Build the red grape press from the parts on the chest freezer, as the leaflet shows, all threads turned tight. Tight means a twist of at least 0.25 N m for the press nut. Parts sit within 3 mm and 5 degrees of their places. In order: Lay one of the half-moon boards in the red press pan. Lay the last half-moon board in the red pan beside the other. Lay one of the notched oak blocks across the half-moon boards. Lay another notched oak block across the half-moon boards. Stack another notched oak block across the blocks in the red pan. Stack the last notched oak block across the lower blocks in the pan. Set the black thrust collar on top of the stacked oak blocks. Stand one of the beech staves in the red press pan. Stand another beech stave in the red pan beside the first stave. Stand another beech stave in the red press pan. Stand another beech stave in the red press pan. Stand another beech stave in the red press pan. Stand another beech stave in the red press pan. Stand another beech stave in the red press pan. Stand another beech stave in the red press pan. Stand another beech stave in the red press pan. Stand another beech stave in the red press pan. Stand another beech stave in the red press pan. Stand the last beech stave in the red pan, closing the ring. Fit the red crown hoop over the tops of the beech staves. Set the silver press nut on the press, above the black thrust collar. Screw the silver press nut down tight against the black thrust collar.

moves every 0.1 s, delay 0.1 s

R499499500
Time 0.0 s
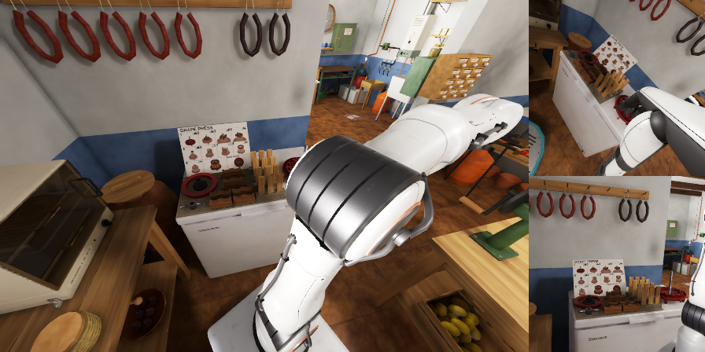C541 R583605361499600500439499580136t521485675i530648677m506649678r482650673l460647646e520536283 E463541

R499497500
R499490500e500491500
R499481500e500482500
R499476500e500478500
R499476500e500479500
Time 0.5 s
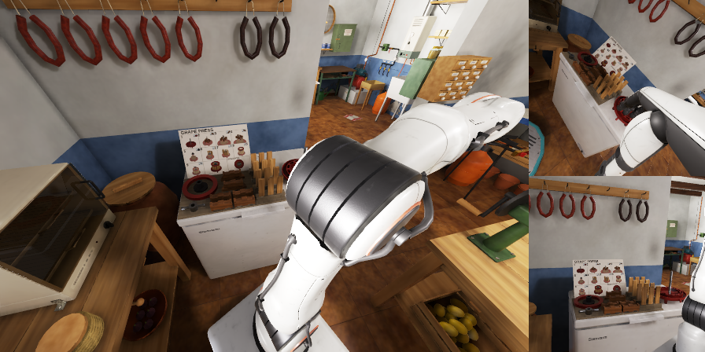C541 R583604361499600500439499580136t521485675i530648677m506649678r482650673l460647646e520538283 E463541

R499479500e500479500
R499486499e500481500
hold
hold
R499500500
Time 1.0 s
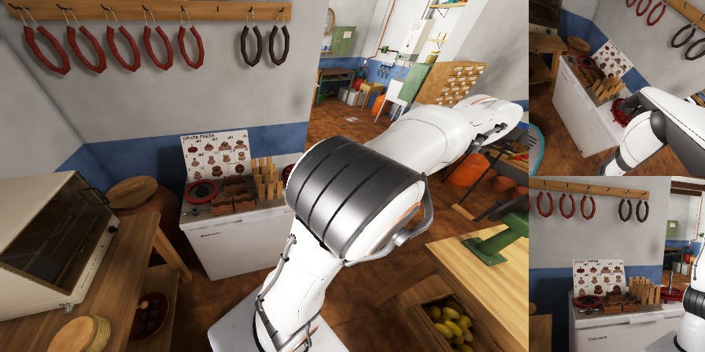C541 R583605360499600500439499580136t521485675i530648677m506649678r482650673l460647646e520536283 E463541

hold
hold
B501499498
B505494489
B512485475
B520476459
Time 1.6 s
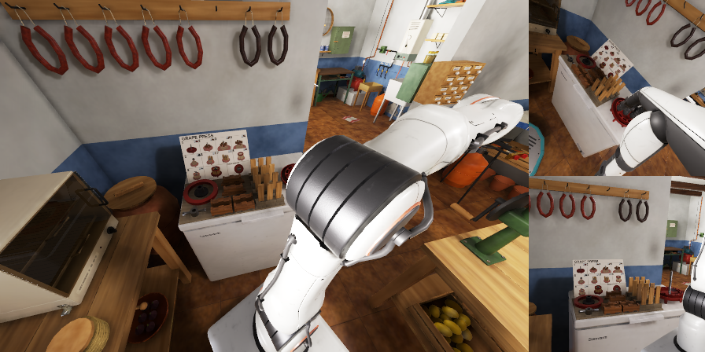C541 R583604361499600500439499580136t521484675i530648677m506649678r482650673l460647646e520536283 E463541

B526468446
B529463437
B530459432
B531459431
B530460432
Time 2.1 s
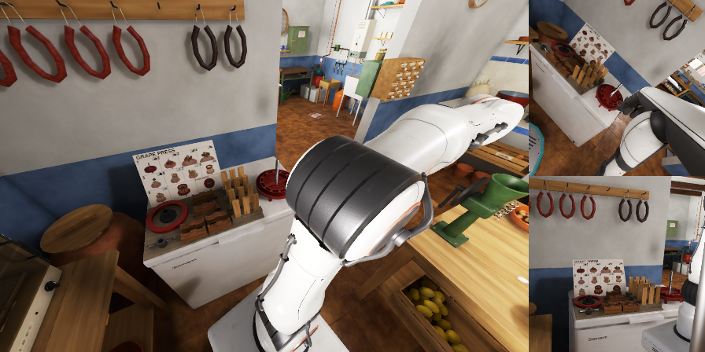C541 R583604361499600500439499580136t521484675i530648677m506649678r482650673l460647646e521536283 E463541

B527465440
B522471451
B516480465
B509490481
hold
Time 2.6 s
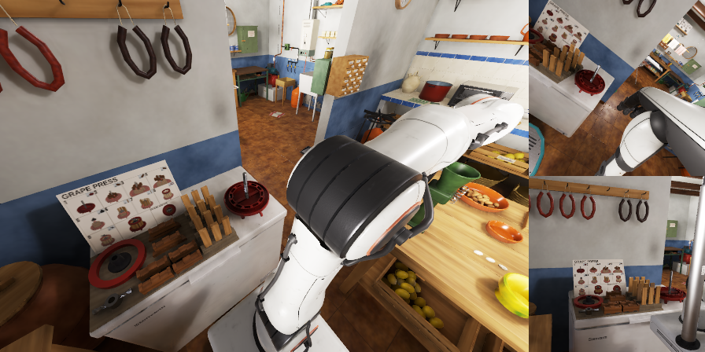C541 R583605360499600500439499580136t521484675i530648677m506649678r482650673l460647646e520536282 E463541

hold
hold
hold
hold
hold
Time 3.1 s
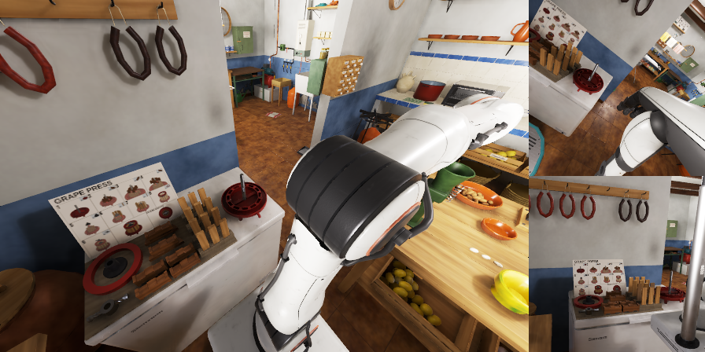C541 R583604361499600500439499580136t521484675i530648677m506649678r482650673l460647646e520536283 E463541

hold
E508501
E530503
E563507
E596510
E620513
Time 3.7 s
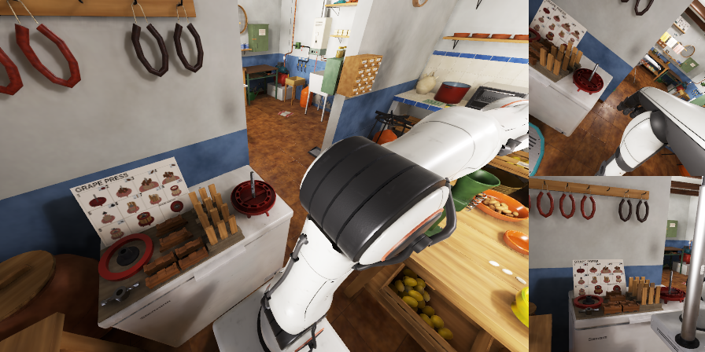C541 R597604351499600500448499586136t521484675i530648677m506649678r482650673l460647646e526536280 E469542

E629514
E622513
E599510
E564507
hold
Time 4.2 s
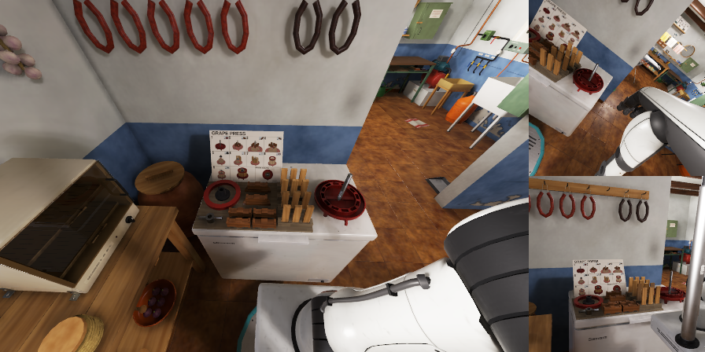C545 R649603270499600501509499600136t521484675i530648677m506649678r482650673l460647646e550535255 E505545

hold
hold
hold
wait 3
Ri499500500m500495500
Ri496500500m500466495r500478502l501493503
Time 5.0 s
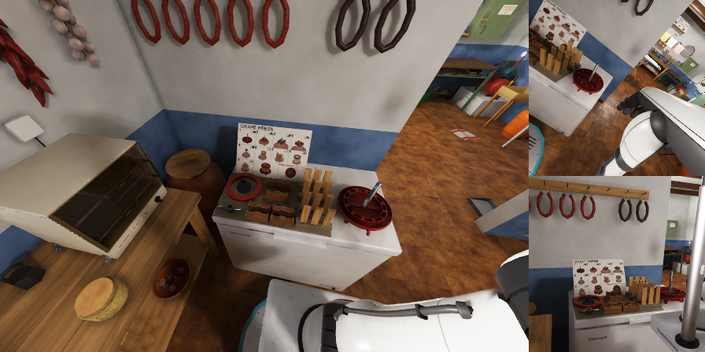C546 R653603254500600501520499598136t521484675i530648677m506649678r482650673l460647646e553535250 E512546

Ri494500500m501428470r500439488l503462509
Ri493500499m502427443r503413448l509419487
Rm503454440r504434425l509418448
Rm502483464r503472442l506452435
Rm501496487r501496476l502490458
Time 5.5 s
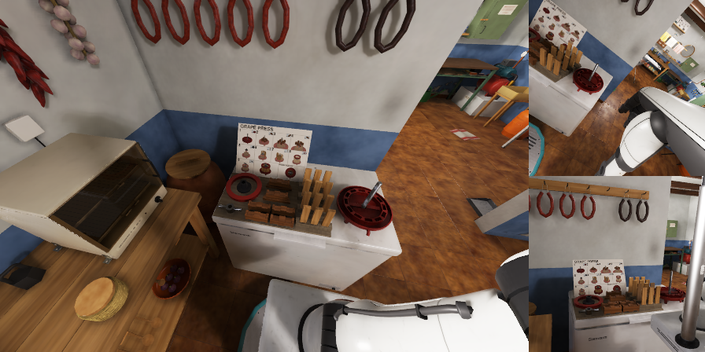C546 R653603253500600501520499598099t521484675i522644678m508565617r485557610l469555616e553535250 E512546

Rm500498492r500500496l500502482
R499500501t500501500i499500500r500501494l500502493
R494501506500498500500t500505501i500498500
R487503513500496500500t500507501i500498500
R476507524500492501500t500509502i500497501r500500498l501500499
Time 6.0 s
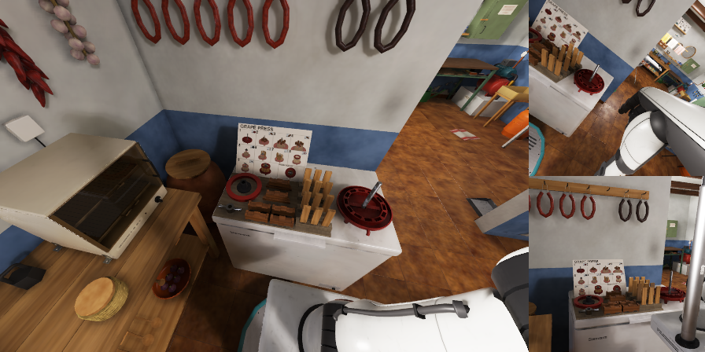C546 R651603255500600501518499598093t522488676i521641678m508562606r486557594l469556585e552535250 E512546

R467509534500489502500t500503501i500500499r500500499l501500500
R460511543500487502500
R455512546500486502500
R454513547500485502500
R454514547501484502500
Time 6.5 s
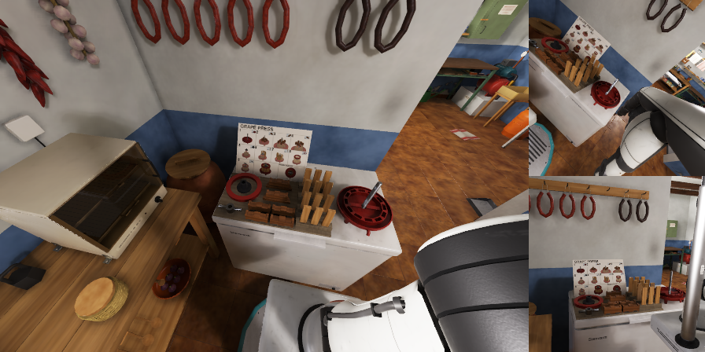C546 R632609275497600499496501600085t522492677i521635680m508562605r486557594l470556584e539534253 E512546

R454514548501484503500
R454513548501485503500
R455513547501486503500
R454513547501485503500
R454513547502485502500
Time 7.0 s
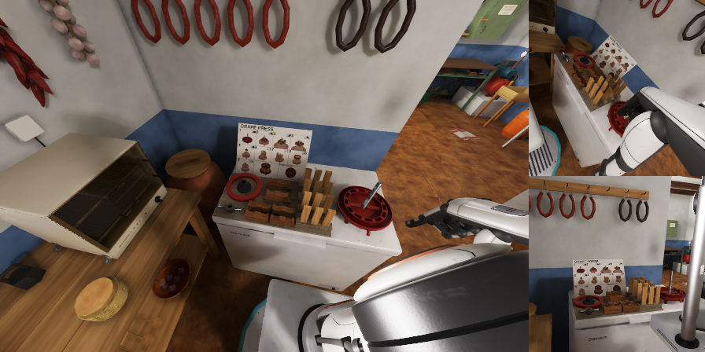C546 R607617301495600496468502595085t522492677i521635680m508562605r486557594l470556585e528535249 E512546

R455513547502485502500
R455513547502485503500
R454513548501485503500
R454513548501486502500
R454512547502486502500
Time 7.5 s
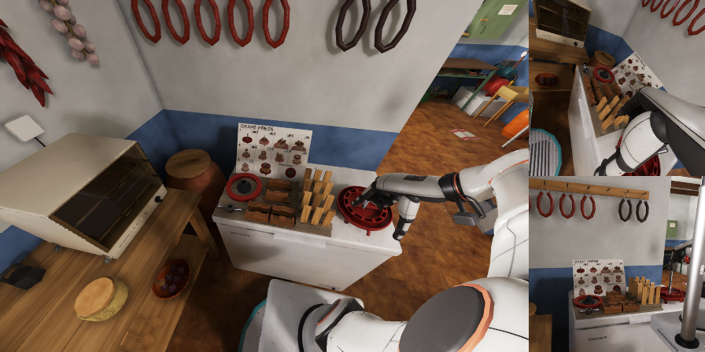C546 R582624326493599492442503581085t522492677i521635680m508562605r486557594l470556585e531535243 E512546

R454513547502486503500
R455513547502486503500
R454513548502485503500
R453513548502485502500
R453513548501486502500
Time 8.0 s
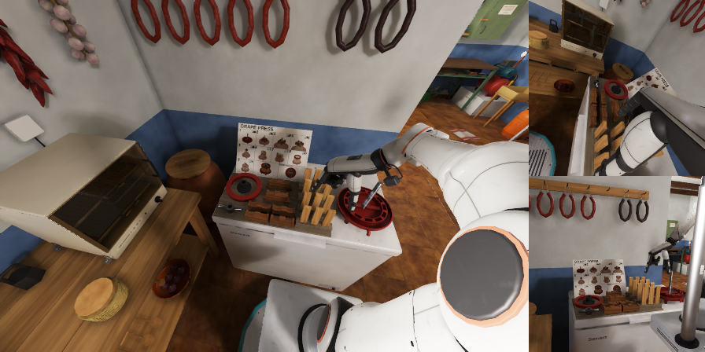C546 R557632350493599488421502562085t522492677i521635680m508562605r486557594l470556585e544534253 E512546

R453513548501486502500
R454515548501486503500
R455518547501486503500
R456524545501486502500
R459529542501487502500
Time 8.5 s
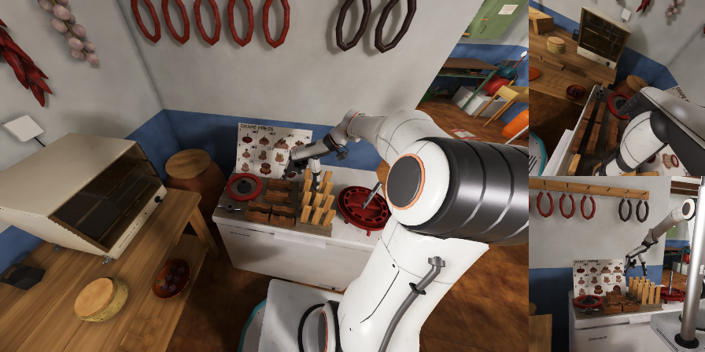C546 R532640376495599484407502538085t522492677i521635680m508562605r486557594l470556585e550539281 E512546

R464539537501489502500
R469549531501490502500
R478554521502493501500
R488553513502497501500
R496542505
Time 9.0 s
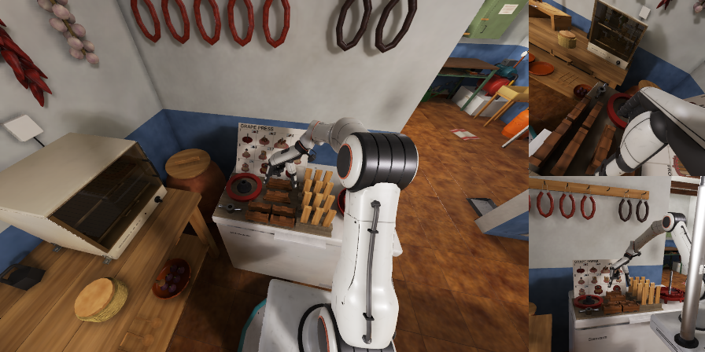C546 R516665391498598481402501520085t522492677i521635680m508562605r486557594l470556585e547554308 E512546

R499530501502500501500
R501516499
hold
hold
R501499500
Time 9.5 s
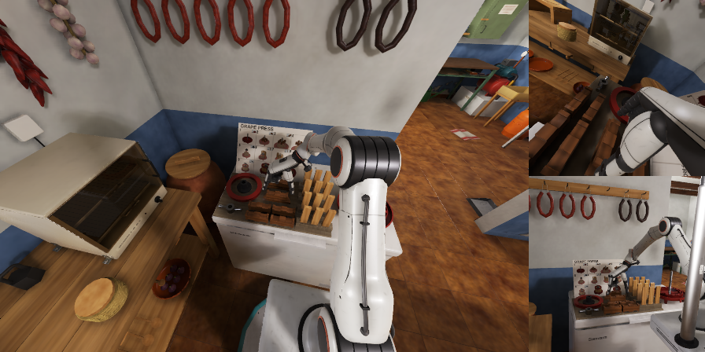C546 R515676393497598482402500519085t522492677i521635680m508562605r486557594l470556585e547560314 E512546

R501500500501500500500
R502505500
R505511501501501501500
R505515501
R502516499
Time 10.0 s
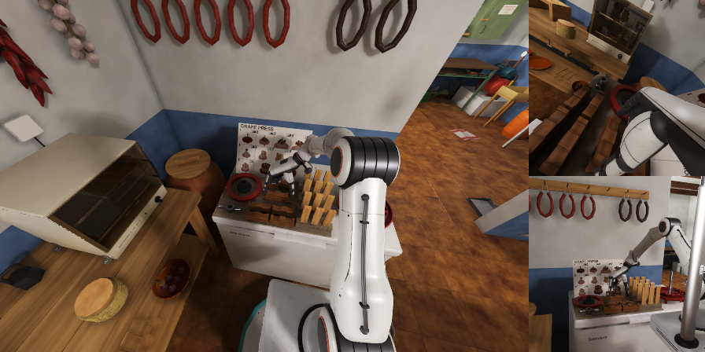C546 R517680393496598483402499520085t522492677i521635680m508562605r486557594l470556585e547561315 E512546

R500513499
R500508499i500507498
R501502499i500507497
Ri500508497
Ri500507496
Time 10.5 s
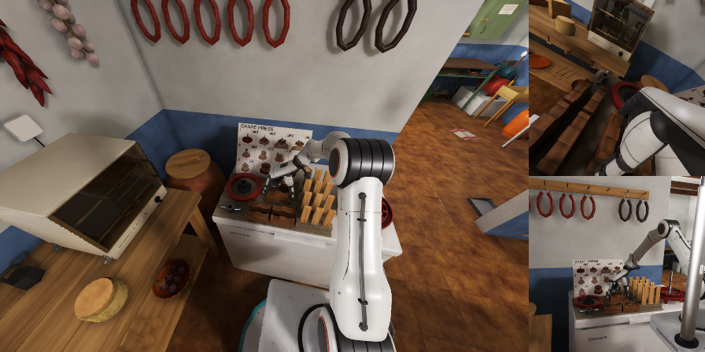C546 R517685393496598483402499520086t522492677i521637680m508562605r486557594l470556585e547563318 E512546

Ri500509495
Ri500503498
Ri500499501
hold
R501498498
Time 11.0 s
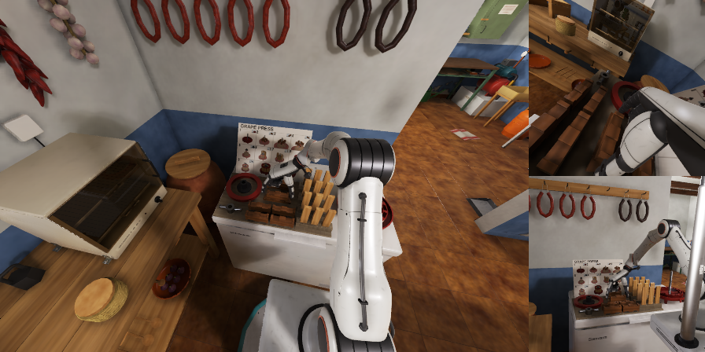C546 R517685393496599483402499520089t522492677i521643677m508562605r486557594l470556585e548563318 E512546

hold
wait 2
Rt500503499i500494500
hold
Rt500503499i500495500
Rt500505500i500495500
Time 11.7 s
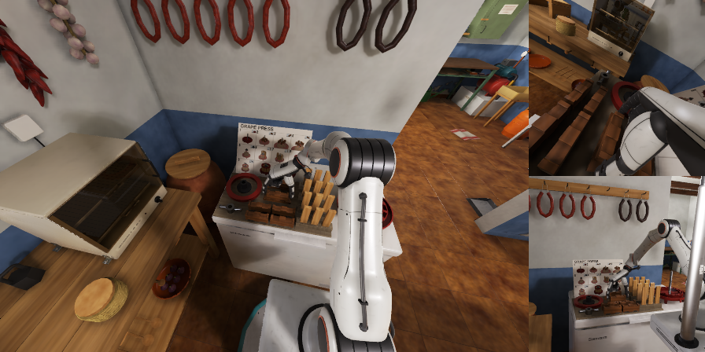C546 R517684393496599483402499520083t522495677i522636678m508562605r486557594l470556585e548563317 E512546

Rt500507500i500494500
Rt500507500i500494500
Rt500506500i500499500
Rt500511501i500489501m500500499r500500499l500500499
Rt500525501i501474501m501500496r500500496l500500496
Rt501538499i502460498m501500495l501500496
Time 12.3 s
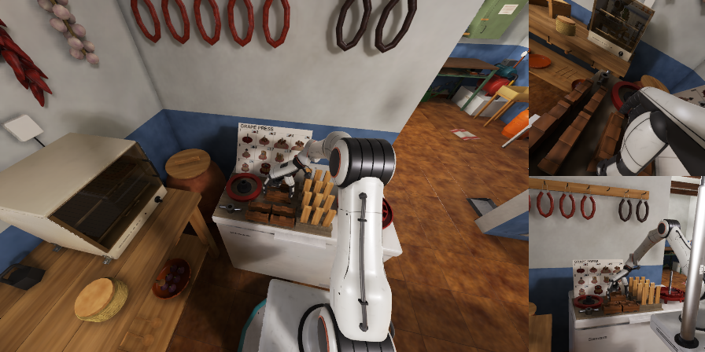C546 R517684393496599483402499520073t522502676i521631678m508562605r486557593l470556584e548563317 E512546

Rt502539499i503460498m500500495r500500496l501501496
Rt502540498i503460497m500500495r500500496l501501496
Rm500500496r500501496
Rm500500496r500501496l500501497
Rm500500496r500501496l500501497
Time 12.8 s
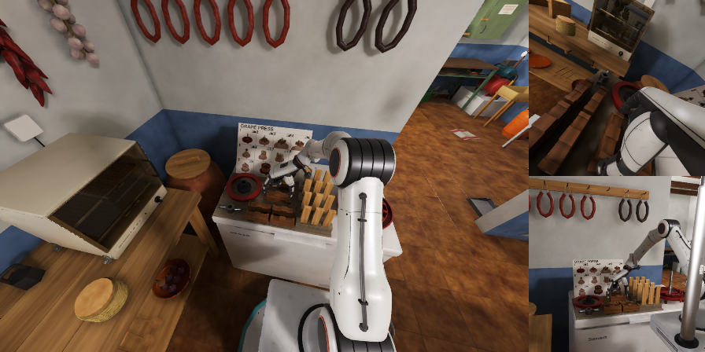C546 R517684393496599483402499520071t522503677i522629678m509562597r486557586l470557578e548563317 E512546

R501495499
R501487498m500500496r500501496l500501497
R501475498
R500460499m500501497r499502498l500501498
R501448500
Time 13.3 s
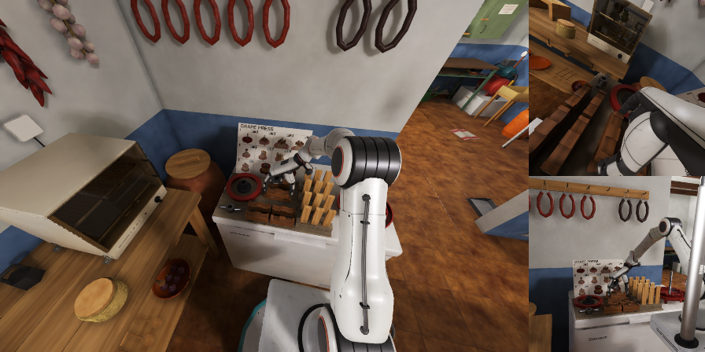C546 R517677393496599484402499520071t522503677i522629678m509562591r486558581l469559573e547561315 E512546

R503440499m500502498r499502499
R509438502
R520440508
R533448514
R545461518
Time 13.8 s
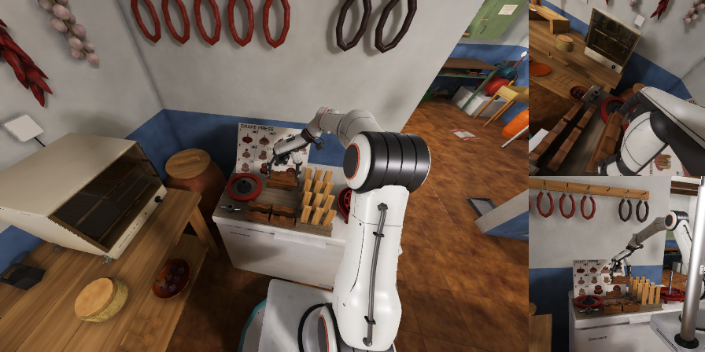C546 R523646396496599485402499520072t522503677i522629678m509564589r486560580l469559573e548552306 E512546

R555474520
R560485518
R562493514499500499500
R561499509
R561501505
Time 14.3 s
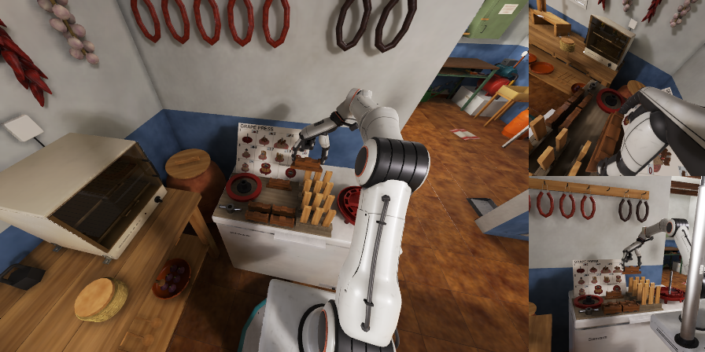C546 R552636405496599484402499520072t522503677i522629678m509564589r486560580l469559573e560561314 E512546

R561503501
R561503496
R559504491
R560504487
R559505483
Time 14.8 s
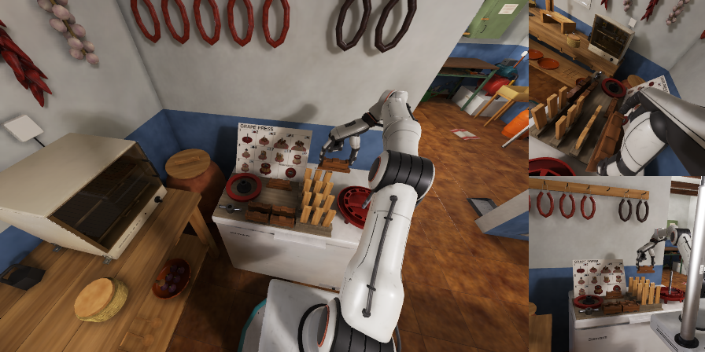C546 R585638404495599484402499520072t522503677i522629678m509564589r486560580l469559573e574574319 E512546

R558508478
R557514474
R553522472
R548532471
R539540474498499499500
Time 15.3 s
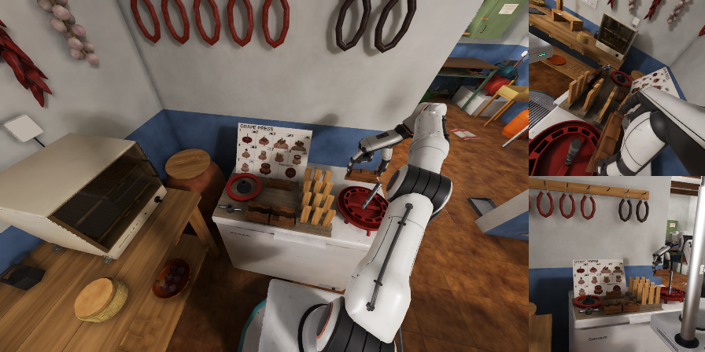C546 R615646392495599485402498520072t522503677i522629678m509564589r486560580l469559573e589584317 E512546

R526544481
R515542488
R506533494
R501521498
R499509499501500499500
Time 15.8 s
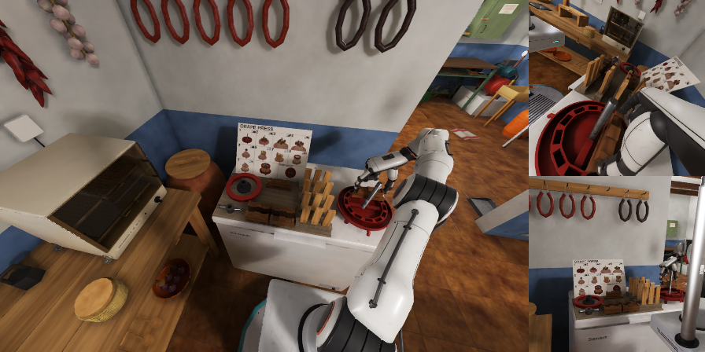C546 R625666385496598483402499520072t522503677i522629678m509564589r486560580l469559573e596591316 E512546

hold
hold
hold
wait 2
R498499499
hold
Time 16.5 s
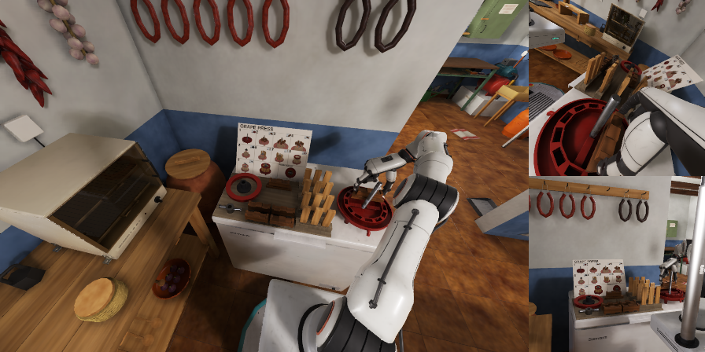C546 R625668385496599484402500520072t522503677i522629678m509564589r486560580l469559573e596590315 E512546

hold
hold
R499499498
R497499497
R496500495501501499500
R496500495t503540497r500501499
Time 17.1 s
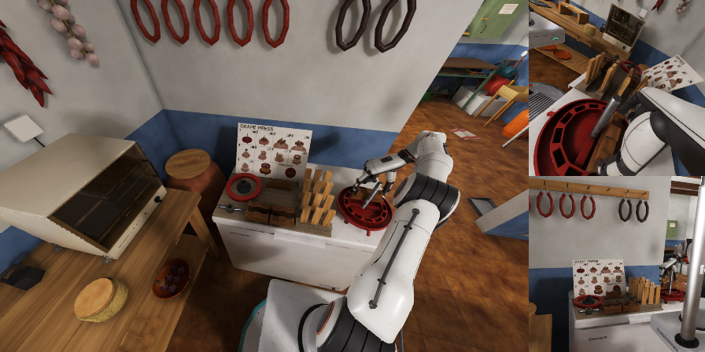C546 R625668384496599483402500520072t522503677i522629678m509564589r486560580l469559573e595589315 E512546

R496500495
R497500497
R499500498501500500500
R499501498
R499501499
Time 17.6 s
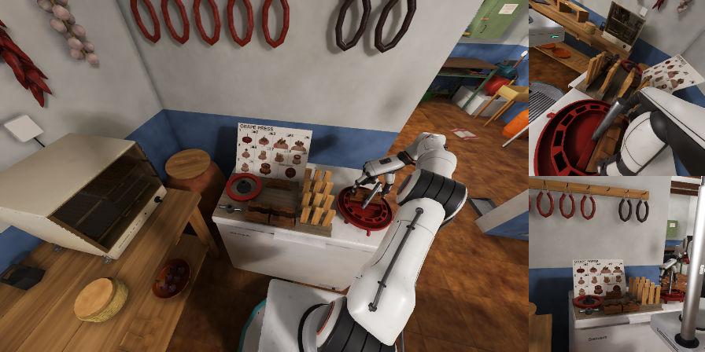C546 R624669383497599485402500521072t522503677i522629678m509564589r486561580l469559573e594584313 E512546

R499502499
R499503499
R500504499
R500504501
R500503502
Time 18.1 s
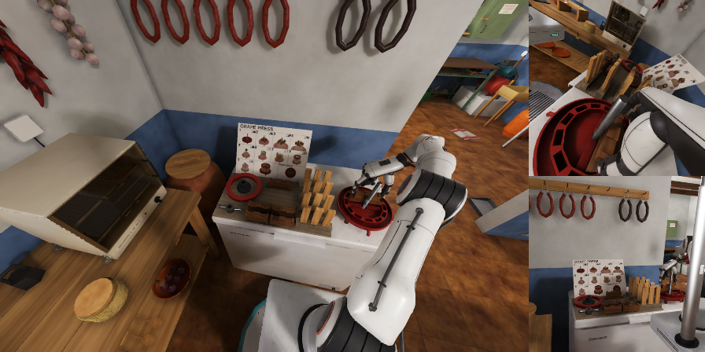C546 R623671383497599485402500521072t522503677i522629678m509564589r486561580l469559573e594585314 E512546

R499503502
R499504501
R499504500
R499504499
R499504498
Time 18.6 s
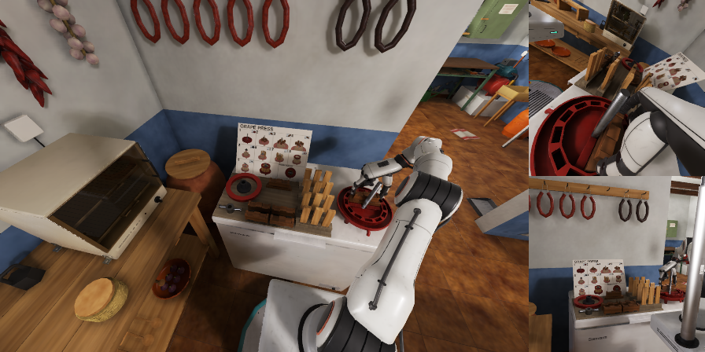C546 R624674384497599485402500521072t523503677i522629678m509564589r486561580l469559573e595587315 E512546

R499503497
R499503497
R499503498
R499504499
R499503499
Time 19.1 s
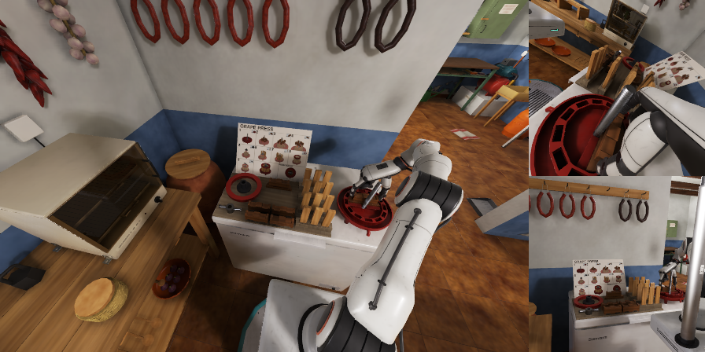C546 R624677383497599485402500521072t523503677i522629678m509564589r486561580l469559573e595587315 E512546

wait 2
Rt501526500i501474500
Rt500506501i500494501
Rt500499500i500501500
Rt500499500i500501500
Rt500499500i500502500
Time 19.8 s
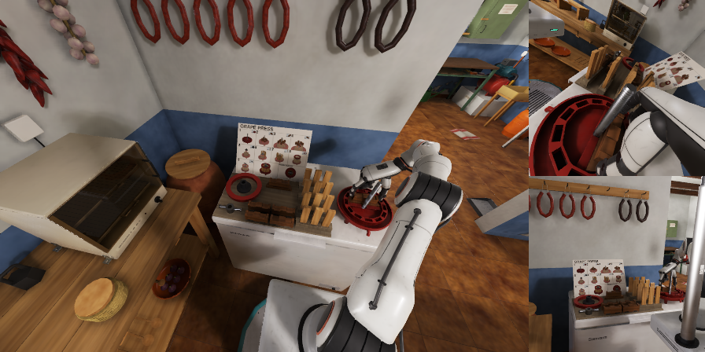C546 R623677384496599485402499521075t522501677i522630678m509564589r486561580l469559573e595588315 E512546

R499499499t500498500i500502500
Rt500494500i500506500m500499504r500499502l500499502
R500497499t500492500i500509500m500498509r500496505l500499504
R500489499t499494500m500497511r500497509l500498504
R498478499i500503500m500499510r500499506l501498508
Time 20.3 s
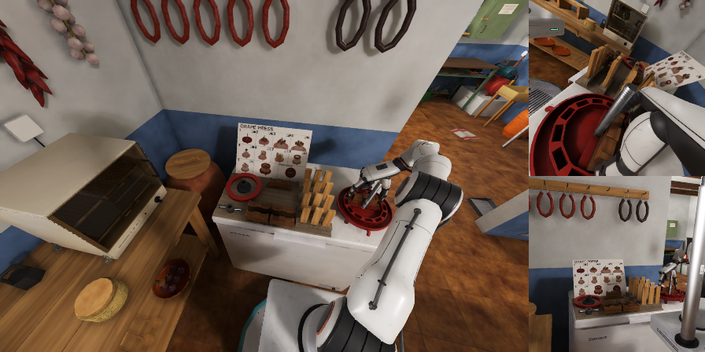C546 R624677383497599485402500521085t522494676i522638678m509563593r486559582l468558574e595587315 E512546

R494464500m500500507r500500504
R488454502r500500503l500501504
R475449507t500501500m500501502r500500503l501500502
R461453511499500500500m500500501r500500503l501500502
R449464514m500500501r500500503
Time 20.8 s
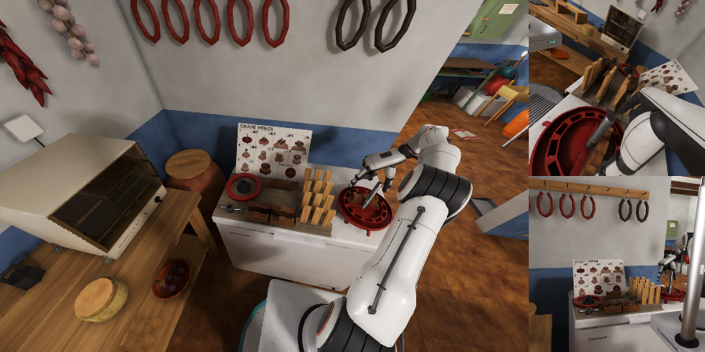C546 R618658385497599486402500521089t522491676i522641678m509562604r486557590l469557582e590578312 E512546

R442475516r500500503l500499501
R439486517
R438491518
R437496518500500501500
R436498519
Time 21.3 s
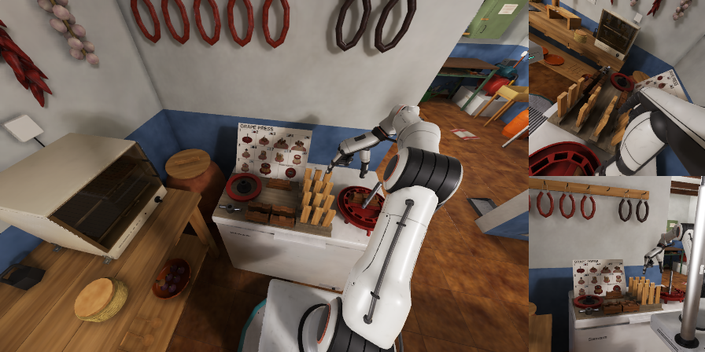C546 R588646394498599484402501521088t522492676i522641678m509562605r486557594l469556584e575566312 E512546

R437499519
R437499519
R439501518501500502500
R438504518
R440510518501500501500
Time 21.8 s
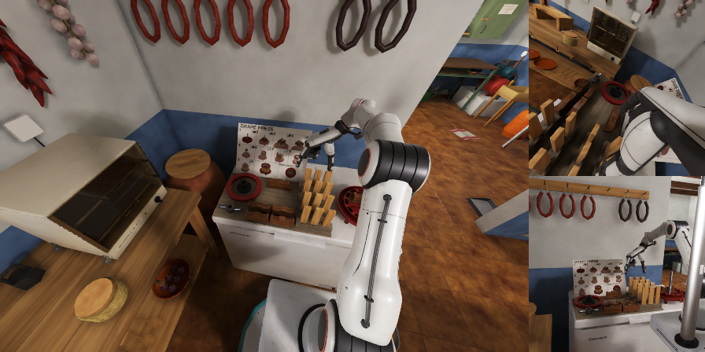C546 R554646405498598483402501520088t522492676i522641678m509562605r486557594l469556584e561564316 E512546

R441518517
R448531516
R457542513
R472550509
R485550504502500501500
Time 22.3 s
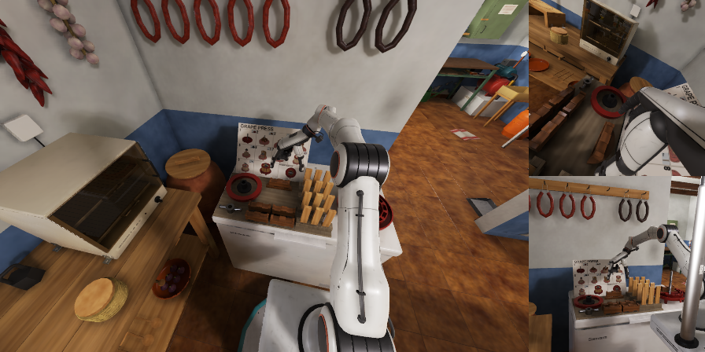C546 R525659413498598482402502520088t522492676i522641678m509562605r486557594l469556584e550571323 E512546

R496539501
R500527500
R502513500
hold
hold
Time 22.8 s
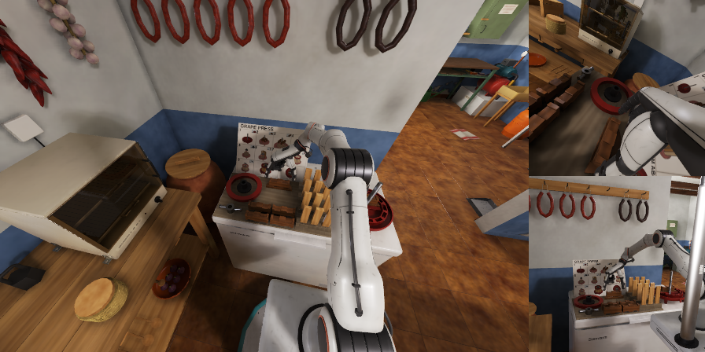C546 R521677415497598483402501520088t522492676i522641678m509562605r486557594l469556584e549577328 E512546

hold
hold
hold
R502499499
hold
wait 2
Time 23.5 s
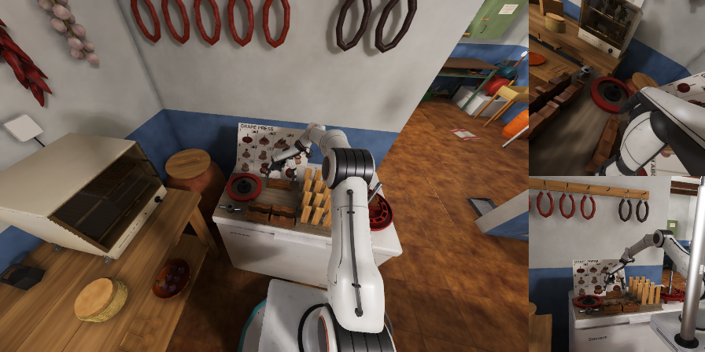C546 R521677415497599483402500520088t522492676i522641678m509562605r486557594l469556584e549577328 E512546

R501505499499500501500
R500511499
R501515499
R500513499
R501509499
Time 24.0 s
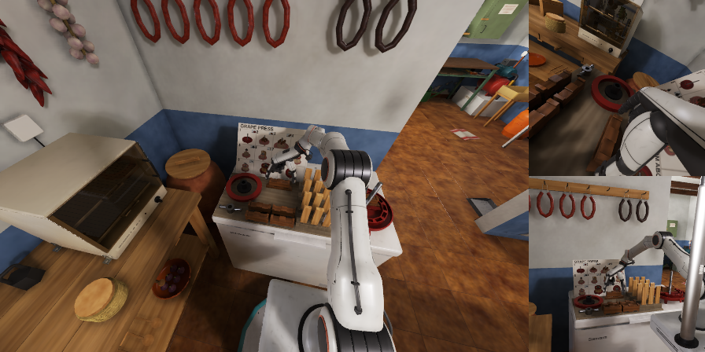C546 R521681415496598482402500520088t522492676i522641678m509562605r486557594l469556584e549580329 E512546

R501505499
hold
hold
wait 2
R500499499t500504500i500497500
Rt500506500i500495500
